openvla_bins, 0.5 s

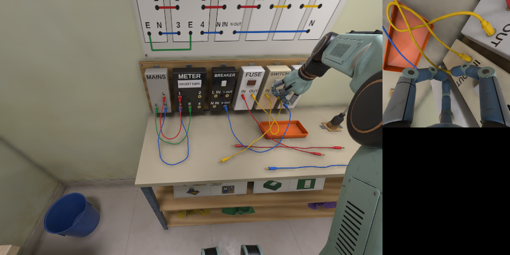R 390 -132 669, -4 35 94, -6 -94 35, 14, tips 0 -8 129, 16 9 135, -16 9 135. Base. Camera 535, 0 -70 -72

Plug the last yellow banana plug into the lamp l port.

97 157 105 127 85 83 39 128 124 129 128 128 127 128 128 127 128 128 128
